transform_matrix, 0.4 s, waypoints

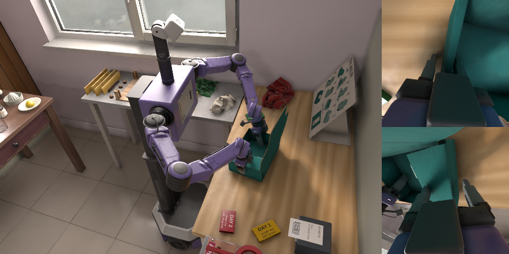R 453 -116 89, 8 36 -93, -20 -91 -37, 83. L 505 134 21, 27 -7 -96, -23 -97 0, 44. Base. Camera 611 -1069 1219, -31 68 -66, 94 32 -11
right matrix: 0.976 -0.203 0.078 0.453 -0.218 -0.908 0.358 -0.116 -0.002 -0.366 -0.930 0.089; gripper: 0.083
left matrix: 0.936 -0.225 0.271 0.505 -0.216 -0.974 -0.066 0.134 0.279 0.003 -0.960 0.021; gripper: 0.044
base: 0.000 0.000 0.000

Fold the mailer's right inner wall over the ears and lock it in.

right matrix: 0.976 -0.219 0.016 0.455 -0.219 -0.973 0.069 -0.116 0.000 -0.071 -0.997 0.069; gripper: 0.082
left matrix: 0.933 -0.221 0.284 0.507 -0.211 -0.975 -0.064 0.133 0.291 0.000 -0.957 0.010
